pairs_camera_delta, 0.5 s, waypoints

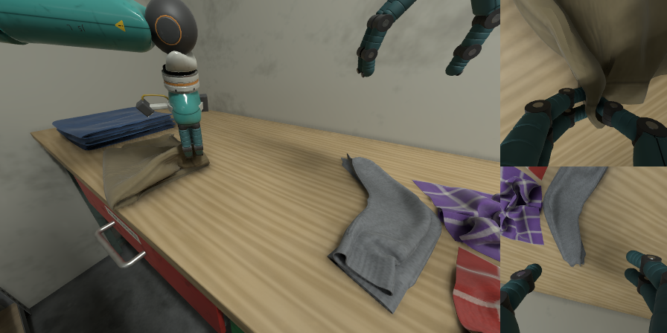R 231 -149 258, 3 77 64, -99 -9 15, 99, tips 0 -59 145, 12 58 147, -12 57 147. L -134 -36 425, -8 73 67, -31 -66 68, 1, tips 0 19 144, 12 0 145, -12 1 144. Base. Head 35 30. Camera 1061, 0 -87 -50

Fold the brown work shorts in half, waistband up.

R: position x=+0 y=+0 z=+0 grip=+1 thumb thumb_x=+0 thumb_y=+0 thumb_z=+0 index index_x=+0 index_y=+0 index_z=+0 middle middle_x=+0 middle_y=+0 middle_z=+0 | L: position x=-15 y=-10 z=+28 rotation rx=+5.1 ry=-13.2 rz=-4.4 grip=-1 thumb thumb_x=+0 thumb_y=-28 thumb_z=-14 index index_x=+0 index_y=+22 index_z=-14 middle middle_x=+0 middle_y=+19 middle_z=-12
